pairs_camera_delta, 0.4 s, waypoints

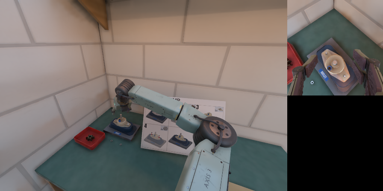R -143 97 686, -26 51 82, 89 -20 41, 76. Base. Camera 544, 0 -90 -44

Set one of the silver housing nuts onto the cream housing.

position x=+4 y=+22 z=-34 rotation rx=-10.0 ry=+2.8 rz=-4.3 grip=-45 | base forward=+0 left=+0 turn_left=+0.0
